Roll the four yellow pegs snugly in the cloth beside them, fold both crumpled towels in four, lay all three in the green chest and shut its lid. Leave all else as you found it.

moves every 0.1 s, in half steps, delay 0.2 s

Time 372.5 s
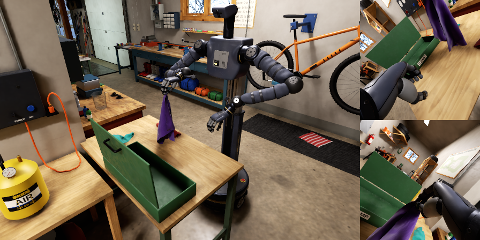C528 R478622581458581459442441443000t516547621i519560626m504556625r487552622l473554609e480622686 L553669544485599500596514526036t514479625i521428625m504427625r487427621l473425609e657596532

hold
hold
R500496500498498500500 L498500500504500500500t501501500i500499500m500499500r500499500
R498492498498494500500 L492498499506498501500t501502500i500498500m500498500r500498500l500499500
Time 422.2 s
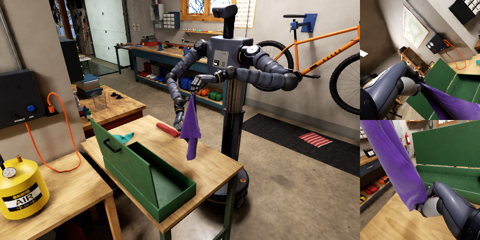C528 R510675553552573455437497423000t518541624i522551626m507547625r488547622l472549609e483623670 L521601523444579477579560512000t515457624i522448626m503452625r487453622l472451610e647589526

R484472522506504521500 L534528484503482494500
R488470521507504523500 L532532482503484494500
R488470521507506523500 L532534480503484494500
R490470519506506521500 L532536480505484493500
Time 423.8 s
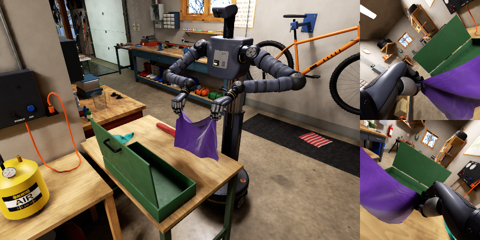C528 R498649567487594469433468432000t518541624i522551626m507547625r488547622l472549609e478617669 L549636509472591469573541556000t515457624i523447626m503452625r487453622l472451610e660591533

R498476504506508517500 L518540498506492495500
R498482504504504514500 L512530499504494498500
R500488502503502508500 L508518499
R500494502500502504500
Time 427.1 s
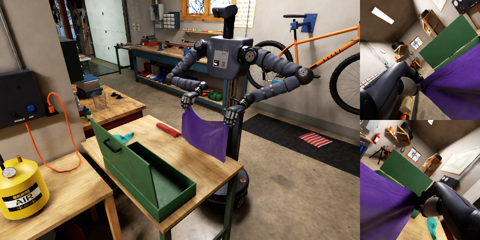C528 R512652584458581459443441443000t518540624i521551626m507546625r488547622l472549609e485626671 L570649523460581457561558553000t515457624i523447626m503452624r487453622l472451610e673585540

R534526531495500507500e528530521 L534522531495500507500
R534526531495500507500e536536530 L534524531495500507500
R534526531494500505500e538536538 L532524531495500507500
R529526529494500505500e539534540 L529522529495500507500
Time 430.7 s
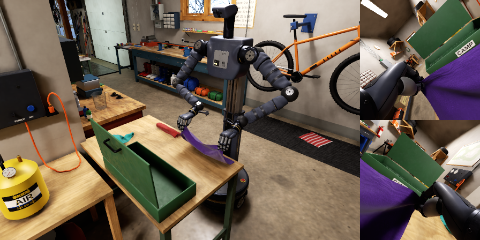C528 R501690574464586464439449439000t518540624i521551626m507546625r488547622l472549609e495635673 L558687511466586461565551556000t515457624i523447626m503452624r487453622l472451610e658615544

R471518473506500495500 L471520473504500496500
R471520475506500495500 L471518471504500496500
R471518475506500495500 L469520473505500493500
R471518473504500496500 L469518473505500493500
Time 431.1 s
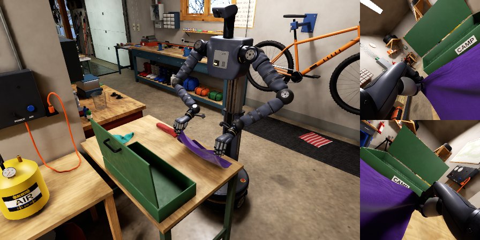C528 R495695568467589468437454437000t518540624i521551626m507546625r488547622l472549609e495634668 L551692505470588464567546558000t515456624i523447626m503452624r487453622l472451610e651618542

R471518473504500496500 L471518473504500496500
R471518473506500495500e499490472 L471518473504500496500
R471518473505500493500e498488468 L471518473504500496500
R473516475505500493500 L471516473504500496500
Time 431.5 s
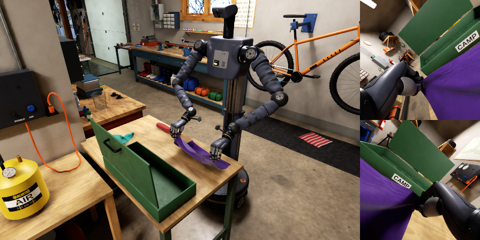C528 R489699562470591471436458436000t518540624i521551626m507546625r488547622l472549609e495633663 L545696499473591467569542560000t515456624i523447626m503452625r487453622l472451610e643620541

R476514479504500496500 L475514477504500496500
R482510484502500498500 L482510484
R489506491 L489506491502500498500
R496500496502500500500
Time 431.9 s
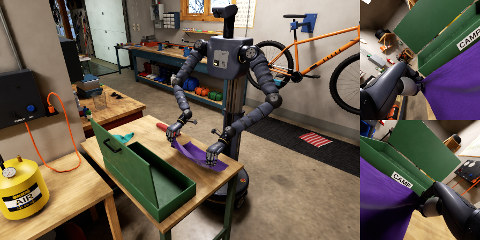C528 R484702558473593473434462435000t518541624i521552626m507547625r488547622l472549609e496631657 L540699495476592470570538560000t515456624i523447626m503452625r487453622l472451610e635622540

R500500500
hold
hold
hold
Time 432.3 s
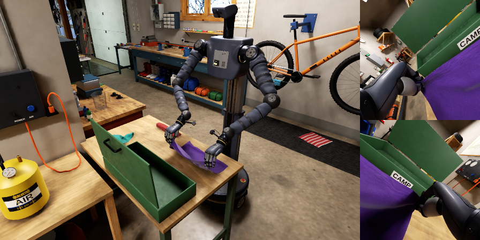C528 R483702557474593474434463434000t518541624i521552626m507547625r488547622l472549609e496631657 L539699494476592470570538561000t515456624i523447626m503452625r487453622l472451610e634622539

hold
hold
hold
hold
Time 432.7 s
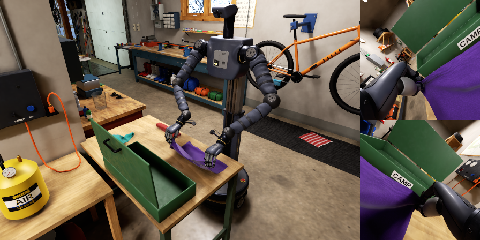C528 R483702557474593474434463434000t518541624i521552626m507547625r488547622l472549609e496631657 L539699494476592470570538561000t515456624i523447626m503452625r487453622l472451610e634622539

R502500504498500500500 L502500502
R507500507 L507500507498500500500
R513500513496500502500 L516500514496500502500
R520500518494500505500 L522500520496500504500
R525500523495500507500 L527502525497500506500e529502511
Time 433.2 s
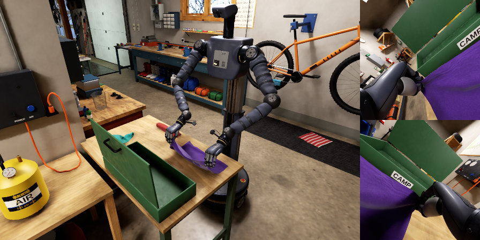C528 R484702558473592473435462435000t518541624i521552626m507547625r488547622l472549609e496632658 L541700495476592469570539560000t515456624i523447626m503452625r487453622l472451610e636622540

R525500525495500507500 L527502525495500507500
R527504525494500505500 L527504527494500505500
R525506523494500505500e504510518 L527506527496500504500
R525506523495500507500e504508514 L529508525497500506500
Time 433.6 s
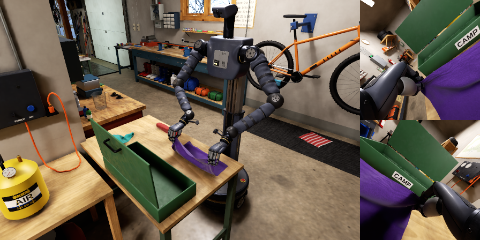C528 R490703563469590469436456437000t518540624i521551626m507546625r488547622l472549609e498635663 L546700501472590466568544559000t515456624i523447626m503452625r487453622l472451610e643623543

R525508525495500507500 L529510525495500507500
R527510525494500505500 L527510527495500507500
R527512523494500505500 L527512527494500505500
R525512523494500505500 L527514525494500505500
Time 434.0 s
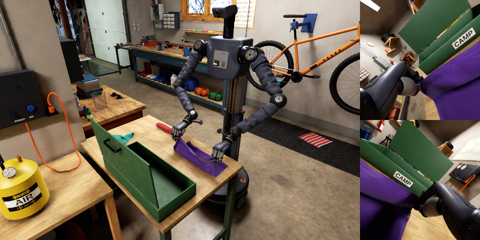C528 R494704568466587466438451438000t518540624i521551626m507546625r488547622l472549609e499637667 L552702505469587463566548557000t515456624i523447626m503452625r487453622l472451610e649625547

R525514523494500505500 L527514523495500507500
R523516522495500507500 L525516523497500506500
R522516520 L525518523496500504500
R522516520496500504500 L525520523496500504500
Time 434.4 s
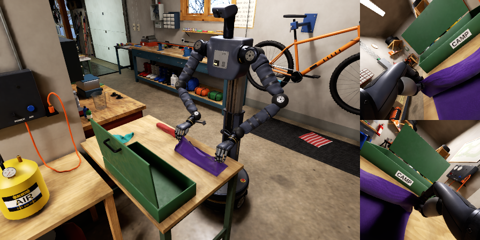C528 R500707573462584462440446441000t518540624i521551626m507546625r488547622l472549609e503640670 L558705511464584460564553555000t515456624i523447626m503452625r487453622l472451610e652626551

R523520522494500505500 L523522522494500505500
R523522522494500505500e516508502 L523524522494500505500
R520520520494500505500 L522524520494500505500
R518520516494500505500 L520526520496500504500
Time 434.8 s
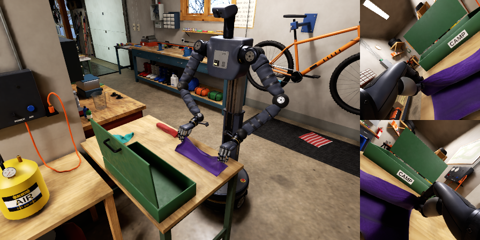C528 R505711577459582459442442443000t518540624i521551626m507546625r488547622l472549609e507642671 L563709516461582457562558553000t515456624i523447626m503452624r487453622l472451610e654629555

R518520516496500504500 L518524516496500504500
R513516513 L513516511
R507510507498500502500 L507510507498500502500
L502506504
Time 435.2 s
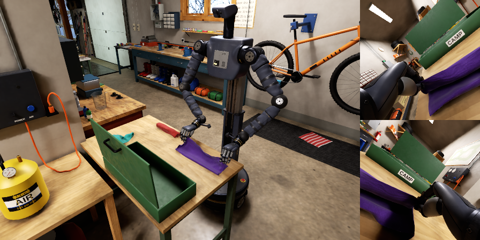C528 R509715581457579457444439444000t518540624i521551626m507546625r488547622l472549609e511644671 L567714519459579455560561552000t515456624i523447626m503452624r487453622l472451610e654631558

hold
hold
hold
hold
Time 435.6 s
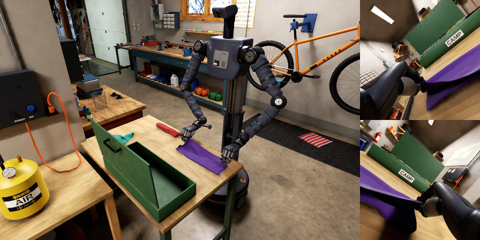C528 R509715581457579456444438445000t518540624i521551626m507546625r488547622l472549609e511644671 L567715520458579454560561552000t515456624i523447626m503452624r487453622l472451610e653631558

hold
R500502502 L502502502
R502506504 L504506504
R507514505 L507514505
R509518507 L507520507
R507520509 L507522509
R507518509 L507522509
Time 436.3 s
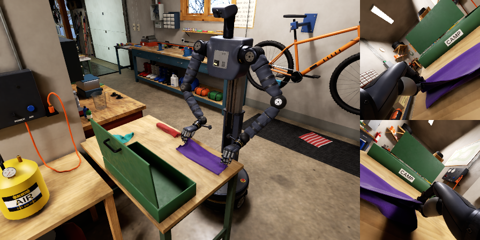C528 R510718582457579456444438445000t518540624i521551626m507546625r488547622l472549609e513645671 L568717520459579454560561551000t515456624i523447626m503452624r487453622l472451610e653632559

R505514508502500500500 L507518505
R504510504 L504510504
L502504502
hold
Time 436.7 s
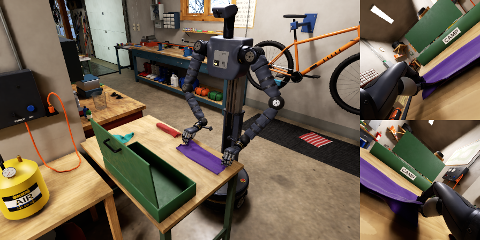C528 R511721583457579457444439444000t518540624i521551626m507546625r488547622l472549609e515646671 L569721522458579454560561551000t515456624i523447626m503452624r487453622l472451610e651634561

hold
hold
R498498502t501528486i498483492m498493496r500501500l500501500 L500498500500500502500t503473487i496520492m501505497r500499500l500499500
R498496502t499517493i499492496m498498498r500504500l500504500 Lt502485493i497512495m501501498r500497500l500496500
R498494502t498496499i500507500m497513501r499517502l499512501 L500496500t500506499i499495498m501489500r500487500l500487500
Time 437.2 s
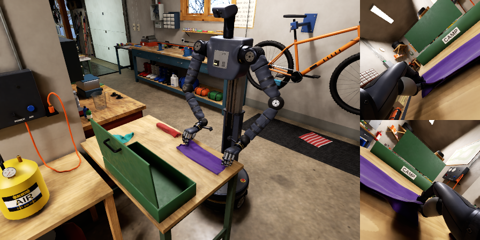C528 R511721583457579457444439444000t518540624i521551626m507546625r488547622l472549609e515646671 L570721522458579455560562552000t515457624i523448626m503452624r487453622l472451610e651634561

R500494500t498497500i500504500m499509501r500507500l499507500 L500492500t500503500i499496500m500494501r500494500l500496500
R500494502t497487501i499513500m498516501r500513500l500510500 L502492500t501513501i499490499m500487501r501490500l500493500
R501494506t498488501i500511499m499513500r500507499l501510500 L506496501t501515501i499488499m500487501r501491500l501493499
R500496516t499491500i500508499m499509500r500508499l501508500 L514498500t500511500i499491499m500490500r500491500
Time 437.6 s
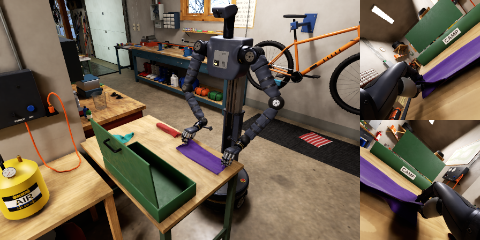C528 R511720584457579457444439444007t516536624i521558626m504557625r487559622l472559609e514645672 L570720522458578455559562551004t515462624i521442626m504444625r487444622l472443610e652634560

R501498524t500497500i500502500l500506500 L524496499i500496500r500494500l501493500
R502496532 L532494498l500495500
R502492536t500499500i500501500m501501500r500501500l500502500 L536492500t500501500m500499500r500498500l500496500
R502488538e483496526 L536488500
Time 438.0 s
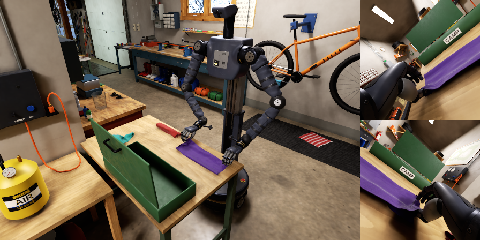C528 R511719588457579457444439444023t515528624i521566626m503566625r487567621l472568609e513645676 L574719522458578454559562552024t515472624i521434625m504434625r488434621l473433609e655632560

R504482534t500497500i500503500m500503500r500503500l500503500e481494526 L534482498t500503500i500497500m500498500r500497500l500496500
R501472526i500502500e479492526 L526472499m500498500
R498466520t500496500i500503500m500504500r500504500l500504500e479490524 L520466500t500504500i500496500m500496500r500496500l500496500
R497466512e480490518 L512466497m500497500
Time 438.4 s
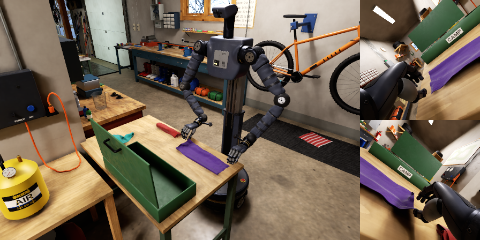C528 R512715596457579457444439444028t515526624i521568625m504569625r487569621l473571609e508644682 L582715522458578455559562552028t515475624i521432625m504432625r488431622l473429609e661627558

R497470506i500502500 L506470497
R498482500 L502482498
R498494500 L500494498
hold
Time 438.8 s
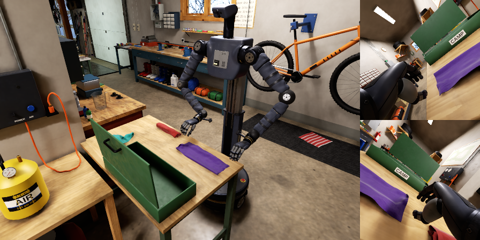C528 R511709597457579457444439444033t514523624i521571625m504571625r487571621l473573609e505642686 L583709521458578455559562552033t515477624i521429625m504429625r488429622l473427609e665622556

hold
R498492502500502500500 L494490501504502498500e501488488
R492482505502502498500 L488478503505504493500l500499500e506478479
R483468510504502496500 L476460505509510489500
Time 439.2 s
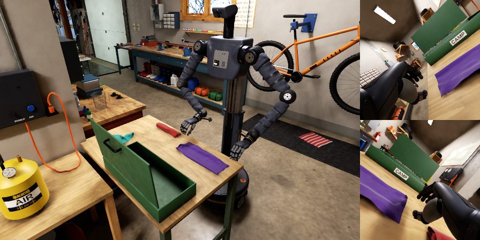C528 R511708598456579457444439444033t514523624i521571625m504571625r487571621l473573609e504642686 L583708521458579456560561552033t515477624i521429625m504429625r488429622l473427609e665621555

R473456515505502493500 L465446510512514485500t500501500i500499500r500499500
R468448518507502493500 L457434513514518480500
R466444520507502491500e455464531 L452432517516520478500m500499500
R464444520507502491500e455462529 L450434518516520480500
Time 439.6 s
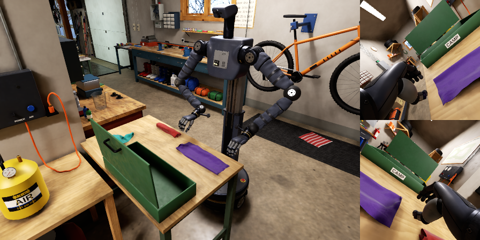C528 R506700601459583461440444443033t514523624i521571625m504571625r487571621l473573609e497637692 L576698523464587466571549550034t515478624i521429625m504429625r488428622l473426609e668611548

R462446520509502491500t501499500r500501500l500501500e459462531 L450440520516520480500
R462448520509504491500e463460530 L450448522516520478500
R460448520507504491500e465458528 L450454526514520478500
R458452521507502491500 L451460530510524483500
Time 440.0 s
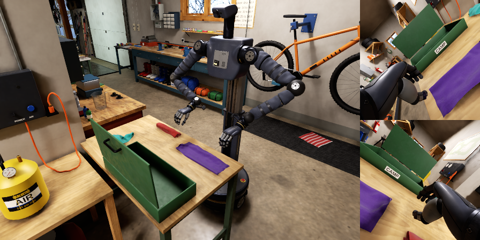C528 R497687606465588468435453441034t515522624i521571625m504571625r487572622l473574609e488629698 L564684529476596483586529542035t515478624i521428625m504428625r488428622l473426609e665601540

R458454521509502491500t500499500i500501500m500501500 L451464534506530485500t500501500i500499500m500499500r500499500l500499500
R456454521509504491500 L448466536505532487500
R456458521507504491500 L446468538505530487500l500499500
R456460521507504491500 L444472538503530488500
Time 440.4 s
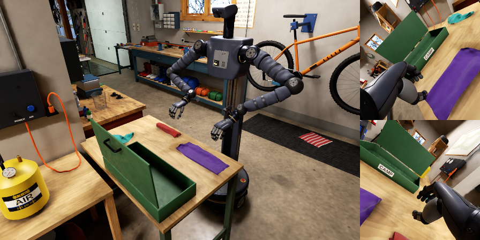C528 R488677611471592474431461440035t515522624i521572625m504572625r487572622l473574609e481619705 L554676537483598492595518524036t515478624i521428625m504427625r488427622l473425609e657597533

R454462523507506491500l500501500 L444472540503532488500t500501500i500499500l500499500
R454464523505508491500e478454523 L444474542505532487500e430482469
R452466523503512494500 L445478544505530487500r500499500e424482470
R450466522505512493500 L444480542503530488500
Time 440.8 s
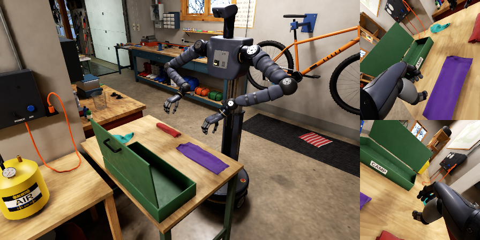C528 R480670615475595479426467441035t515522624i521572625m504572625r487572622l473575609e477610711 L543671545490599497599510504037t515479624i521427625m504427625r488427622l473425609e643595526

R448466522505512493500 L446482544503530488500
R448466522505512493500 L450486544503530490500
R446468524503512492500 L453490545501532494500
R446470524503512492500 L454492543500532496500
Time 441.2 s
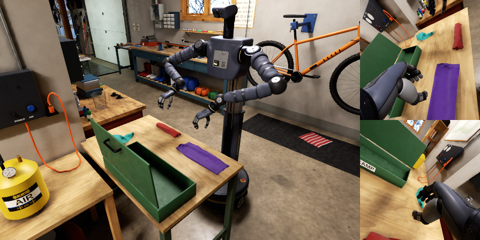C528 R467662621479597485419474448035t515522624i521572625m504572625r487572622l473575609e474601715 L531667555499600500598501478038t515479624i521427625m504427625r488426622l473424609e626592522

R442472524505512493500t500499500i500501500m500501500r500501500 L456492543500532496500
R442472522505512493500 L456492543500534498500
R440474523505512493500 L456494543500534498500e430486506
R440476523503512494500 L458494543500532498500
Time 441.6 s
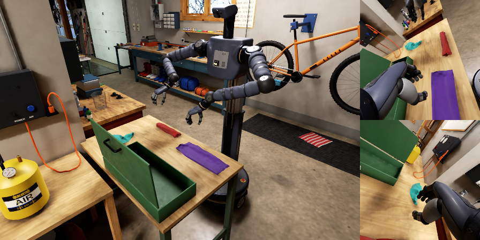C528 R455656626484598490413481455037t515521624i521573625m504573625r487573622l473575609e473594720 L521666565502600499589498455038t515479624i521427625m504427625r488426622l473424609e611590522

R440476525503512492500l500501500 L460494543500532498500
R442480524505512493500 L462496540500530498500
R448482520503510494500 L466496536498528500500
R461488514502508496500 L477498525498520500500
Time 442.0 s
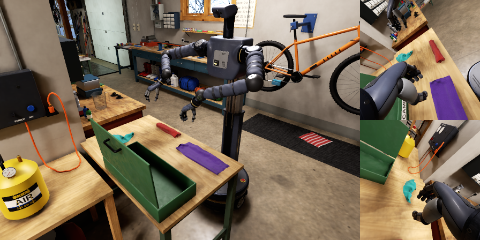C528 R444652631488599494409486461037t515521624i521573625m504573625r487573622l473576609e473588723 L513665573503600498578497437038t515479624i521427625m504427625r488426622l473424609e597589525

R477494509502506498500 L488500515500512500500
R490496503
L500500502
L500500498500500500500
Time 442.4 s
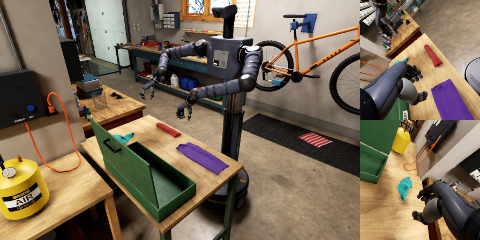C528 R438650633490599495407489465037t515521624i521573625m504573625r487573622l473576609e473587723 L510665577503600497571496429038t515479624i521427625m504427625r488426622l473424609e592590527

L500500500
hold
R500508500e498500498 L500506500e498502498
R502518500e498512498 L500518500e498512498
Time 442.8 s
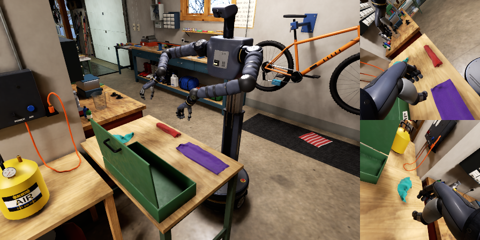C528 R438650633490599495407489465037t515521624i521573625m504573625r487573622l473576609e473587723 L510665577503600498571496429038t515479624i521427625m504427625r488426622l473424609e591590527

R500528500e500528500 L500528500e500528500
R500540500e500538500 L500538498e500538500
R500550500e500544498 L500550498e500546500
R500554500e500548498 L500556500e500550502
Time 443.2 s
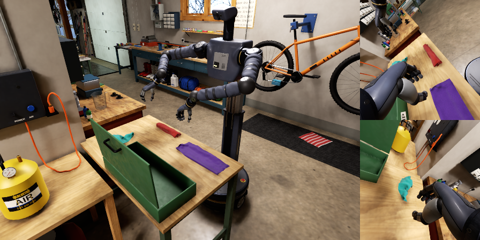C528 R438658633490599496407489465037t515521624i521573625m504573625r487573622l473576609e473592723 L510672576503600497571496429038t515479624i521427625m504427625r488426622l473424609e591596527

R500548500e500546498 L502548502e500546502
R500540500e500542500 L502540502e500542500
R502538500e500542500 L502540500e500542500
R502540500e500542500 L500542500e500542500
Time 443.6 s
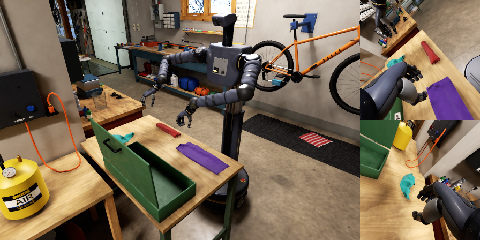C528 R438668633490599496407489465037t515521624i521573625m504573625r487573622l473576609e473602723 L510683577503600497571496429038t515479624i521427625m504427625r488426622l473424609e591606527

R500542500e500542500 L500542500e500542500
R500542500e500542500 L500542500e500542500
R500540500e500542500 L500540500e500540500
R500538500e500540500 L500538500e500540500
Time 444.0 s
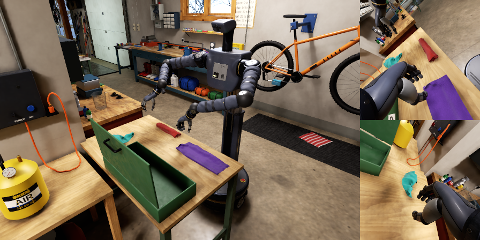C528 R438676633490599496407489465037t515521624i521573625m504573625r487573622l473576609e473611723 L510691577503600497571496429038t515479624i521427625m504427625r488426622l473424609e591615527

R500538500e500538500 L502536500e500538500
R500536500e500536500 L502536500e500536500
R500534500e500536500 L500536500e500536500
R500536500e500538500 L500536500e500538500
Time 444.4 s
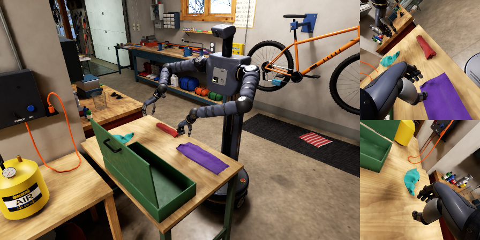C528 R438685633490599495407489465037t515521624i521573625m504573625r487573622l473576609e473620723 L510700576503600497571496429038t515479624i521427625m504427625r488426622l473424609e591623527

R500536500e500538500 L500536500e500538500
R502528500e500534500 L500530500e500532498
R502516500e500524502 L500516500e500522498
hold
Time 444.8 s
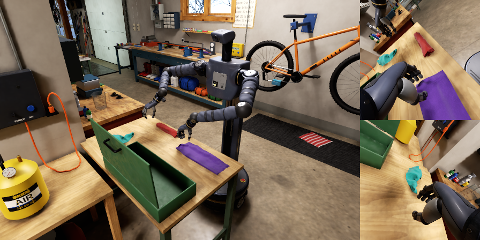C528 R438692633490599495407489465037t515521624i521573625m504573625r487573622l473576609e473627723 L510707577503600497571496429038t515479624i521427625m504427625r488426622l473424609e591631527

hold
hold
hold
L500502500
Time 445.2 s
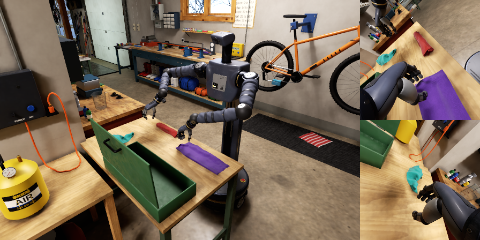C528 R438692633490599495407489465037t515521624i521573625m504573625r487573622l473576609e473629723 L510707577503600497571496429038t515479624i521427625m504427625r488426622l473424609e591632527

L498504502t500501500i500499500m500499500l500499500
L496508504
L493514511500502500500t500502500i500498500m500498500r500498500l500498500
L490524519m500498500l500498500
L486536524500504500500t501504500i500497500m500497500r500497500l500497500
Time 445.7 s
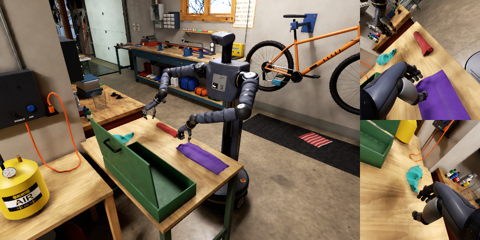C528 R438692633490599496407489465037t515521624i521573625m504573625r487573622l473576609e473629723 L509708577503600497571496429039t514480624i521426625m504426625r488426622l473424609e590633528

L488544519498504500500
L492546515498504500500m500498500r500498500l500498500
R500500500 L497544506
L500538502
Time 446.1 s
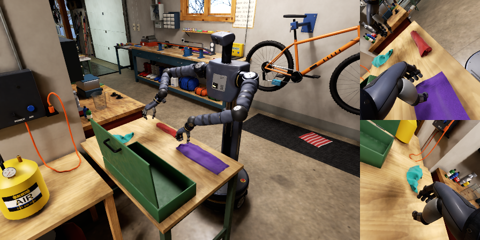C528 R438692633490599496407489465037t515521624i521573625m504573625r487573622l473576609e473629723 L507716581503600497569495427046t515483624i521423625m504423625r487423622l472421609e586639532

L500526498
L500516500
hold
hold
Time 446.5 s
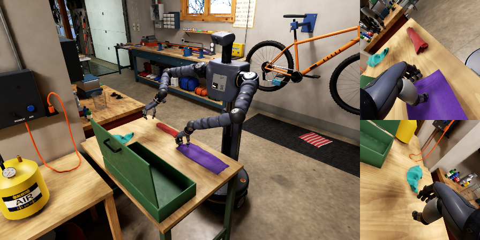C528 R438692633490599496407489465037t515521624i521573625m504573625r487573622l473576609e473629723 L506724582503600497568495427047t515484624i521423625m504422625r487422622l472420609e585643533

hold
L500500500
L500506500
L500510500
L502510500
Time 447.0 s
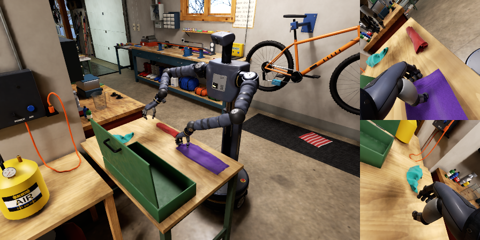C528 R438692633490599495407489465037t515521624i521573625m504573625r487573622l473576609e473629723 L506724582503600496568495427047t515484624i521423625m504422625r487422622l472420609e585643534

L502512500
hold
Li500498501
Li500497501m501498501
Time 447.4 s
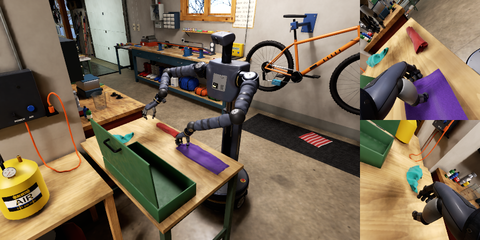C528 R438692633490599495407489465037t515521624i521573625m504573625r487573622l473576609e473629723 L506724582502600497568497427045t515484624i521424625m504423625r487422622l472420609e585644534

L504510498t500498500i500499500m500499500r500505500l500505500
L506510495t500493500i500502500m500501500r500507500l500507500
L506510495t501487498i500506499m500504499
L505510493t501478496i499512499m500507499
L507510493t501480495i499513498m500507499r500502500l500502500
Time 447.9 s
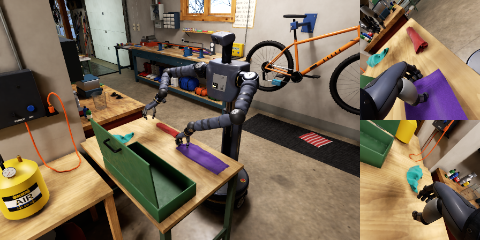C528 R438692633490599495407489465037t515521624i521573625m504573625r487573622l473576609e473629723 L506724582502600497568497427039t516478624i521424625m504424625r487428622l472426609e586644534

L509508493t501482495i499514498m500507499r500503500l500503500
L507508493t501490497i500510498m500507499r500506500l500506500
L505508493t500497500i500505500m500505500r500506500l500506500
L505510493t500502501m500504500r500506500l500506500
